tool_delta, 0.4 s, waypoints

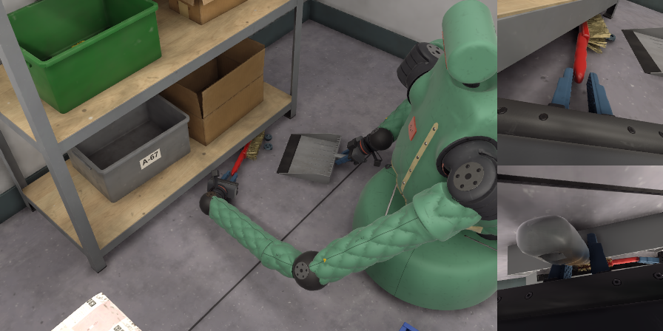R 344 1517 1468, -65 73 21, -30 0 -95, 22. L -93 1514 1384, 32 26 91, 94 0 -34, 22. Camera 1548, -1 73 69, 100 2 0

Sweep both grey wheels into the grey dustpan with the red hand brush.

R500500499500499500478 L502573502499500500479
